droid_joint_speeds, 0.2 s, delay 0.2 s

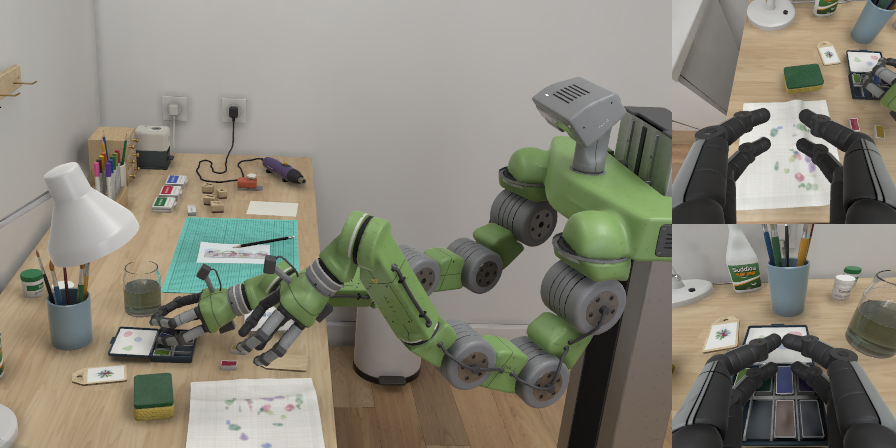R joints -28 56 28 19 -26 -53 145, 857 93 42, 93 -1 -38, -1 -100 0, 0, tips 18 -10 144, 18 6 143, -18 15 146, -18 -15 146. L joints 19 31 70 47 143 134 -150, 670 339 150, 67 0 -74, 0 -100 0, 30, tips 18 23 146, 18 -23 146, -18 -23 146, -18 23 146. Torso joints 346. Camera 630 1473 811, -7 -93 -37, -100 5 5

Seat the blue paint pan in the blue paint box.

[0.00, 0.01, -0.02, 0.00, -0.01, 0.01, 0.00, 0.98, 0.000, -0.010, 0.002, 0.000, 0.017, 0.006, 0.000, 0.015, 0.004, 0.000, -0.015, 0.004, 0.00, 0.00, 0.00, 0.00, 0.00, 0.00, 0.00, 0.76, 0.000, 0.000, 0.000, 0.000, 0.000, 0.000, 0.000, 0.000, 0.000, 0.000, 0.000, 0.000, 0.000]
